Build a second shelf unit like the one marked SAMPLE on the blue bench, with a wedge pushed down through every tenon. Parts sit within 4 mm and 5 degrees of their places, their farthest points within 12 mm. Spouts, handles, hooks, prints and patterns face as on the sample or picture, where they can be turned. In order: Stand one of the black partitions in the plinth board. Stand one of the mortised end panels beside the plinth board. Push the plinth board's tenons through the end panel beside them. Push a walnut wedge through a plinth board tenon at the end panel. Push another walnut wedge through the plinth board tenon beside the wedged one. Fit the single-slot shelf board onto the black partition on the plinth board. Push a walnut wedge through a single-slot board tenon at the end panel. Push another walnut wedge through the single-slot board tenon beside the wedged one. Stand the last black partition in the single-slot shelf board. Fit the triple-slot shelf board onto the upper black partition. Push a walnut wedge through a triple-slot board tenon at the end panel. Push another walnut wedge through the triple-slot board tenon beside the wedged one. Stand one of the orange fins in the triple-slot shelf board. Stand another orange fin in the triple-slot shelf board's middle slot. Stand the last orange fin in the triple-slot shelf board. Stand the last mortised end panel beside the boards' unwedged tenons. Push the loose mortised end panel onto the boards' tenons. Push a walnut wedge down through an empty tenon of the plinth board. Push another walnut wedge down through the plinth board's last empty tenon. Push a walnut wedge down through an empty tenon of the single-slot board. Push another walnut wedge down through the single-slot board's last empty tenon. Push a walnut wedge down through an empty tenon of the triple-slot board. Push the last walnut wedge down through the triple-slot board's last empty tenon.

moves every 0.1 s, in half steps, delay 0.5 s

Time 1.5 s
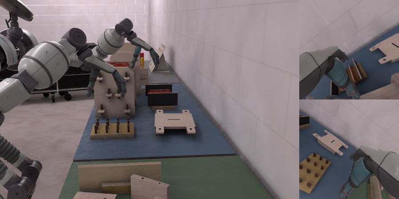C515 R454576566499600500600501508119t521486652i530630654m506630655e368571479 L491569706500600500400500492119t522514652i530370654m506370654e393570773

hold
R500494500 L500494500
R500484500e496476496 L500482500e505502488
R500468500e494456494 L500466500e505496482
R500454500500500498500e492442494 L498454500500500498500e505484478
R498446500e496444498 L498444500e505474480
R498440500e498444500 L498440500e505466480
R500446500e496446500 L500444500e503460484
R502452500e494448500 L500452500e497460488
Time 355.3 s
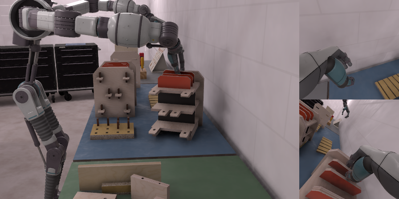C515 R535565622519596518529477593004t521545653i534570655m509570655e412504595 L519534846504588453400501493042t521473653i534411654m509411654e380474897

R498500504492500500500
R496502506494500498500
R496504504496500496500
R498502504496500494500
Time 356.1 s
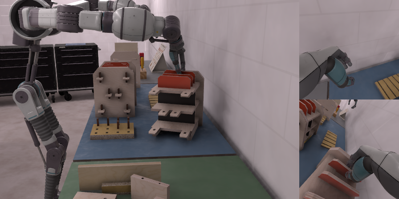C515 R536565625516599500529495596004t521545653i534570655m509570655e415500597 L519534846504588453400501493042t521473653i534411654m509411654e379474897

hold
R500506500 L478504499502492502500e479502511
R500510502 L454506496506484506500e461504520
R498510502e502498502 L426508496507476510500e440510531
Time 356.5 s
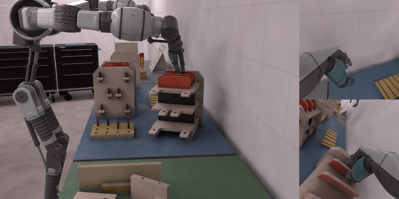C515 R536565626519598498529497596004t521545653i534570655m509570655e413499595 L519534846504588453400501493042t521473653i534411654m509411654e379474897

R498504500t501510497i499495498m500495498 L412506494509470512500e432504529
Rt500503499i500498499m500498499 L408510495511466513500e437514527
Rt500499500i500501500m500501500 L412516494513464515500e449516521
L418516496513464515500e461510514
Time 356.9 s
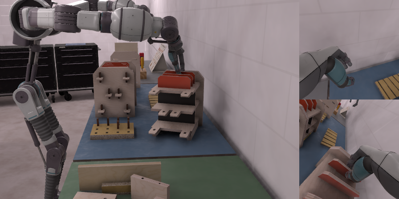C515 R536566625519598498529497596004t521545653i533570654m509570655e412500595 L516535846504589454401499490042t521473653i534411654m509411654e378474897

Rt500499500i500501500m500501500 L422512494511466515500e465498510
Ri500501500m500501500 L424514494511466517500
Rt500497500i500503500m500503500 L426516494511466517500
Rt501495500i500505500m500506500 L432514495513466517500
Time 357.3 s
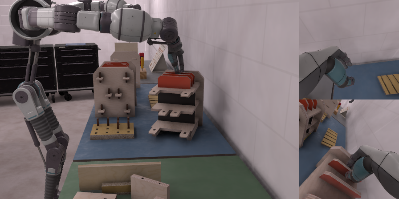C515 R536567626520598498529496596006t521544653i534571654m509571655e412499595 L497538845506592462406492465042t521473653i534411654m509411654e363477904

L436514497513466517500
Rt500498500 L440516497513466519500
R502498500 L444516497511466519500e520494493
R500488500 L448516495511466517500
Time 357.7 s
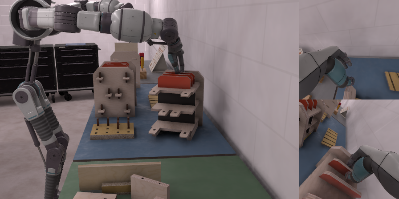C515 R536568626519598498529496596009t521543653i534572654m509572655e412500595 L483540845506595470417488445042t521473653i534411654m509411654e358478906

R500474500 L452516498511466517500
R500456500 L456516498513466517500
R500444500t500498500i500502500m500501499 L458514500513466519500
R500450500t500495500i500505500m500505499 L462516498513466519500
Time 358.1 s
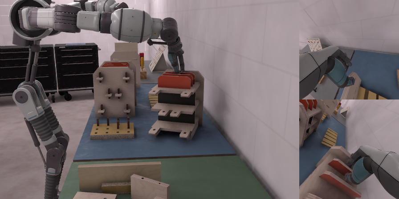C515 R536567626520598498529496596018t521539653i534577654m510578655e412500595 L470543845503598479434486426042t521473653i534411654m509411654e357477906

R500466500t500492500i500508500m500508500e500482500 L468516498511464519500
R500486500t500490500i500510500m500510500 L472518499511464517500
Rt500489500i500511500m500510500 L476516499511466517500
Rt500489500i500511500m500511500 L480516501511466519500e551482473
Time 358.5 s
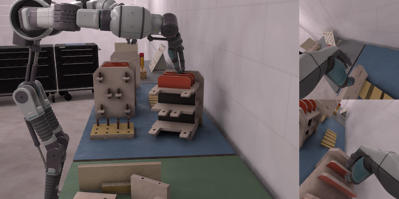C515 R536561626520598498529497596018t521539653i534577654m510578655e412498594 L460546845498599487455487411042t521473653i534411654m509411654e362475904

Rt500488500i500511500m500511500 L484516501511466519500e554478469
Rt500488500i500511500m499511500 L490516501511470517500e547486474
Rt501488500i500511500m499511500 L492516500509476512500e539496480
Rt501489500i500511500m500511500 L496520500506484508500e529502485
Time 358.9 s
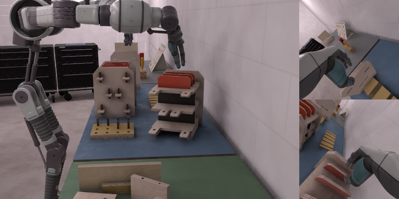C515 R536555626520598498529497596037t521529653i534587654m510587654e412495594 L454548845491599493480491402042t521473653i534411654m509411654e370472901

Rt500489500i500511500m500511500 L498518500502490504500
Rt500489500i500511500m500511500 L498514502
Rt500489500i500511500m500511500
R500500500t500489500i500508500m500511500
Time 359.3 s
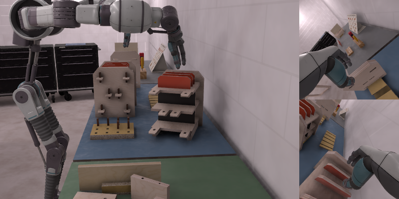C515 R536555626520598498529497596066t521515653i534601654m509601654e412495594 L450551846482598497502498400042t521473653i534411654m509411654e379469896

Ri500507500m500507500
hold
L502508500
L500524500
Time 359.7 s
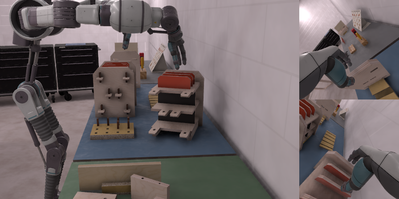C515 R536555626520598498529497596094t521501653i534615655m509615654e412495594 L450555846480598498509500400042t521473653i534411654m509411654e383470894

L500540500
L498550500
L498552500500500502500
L498550502e514514495
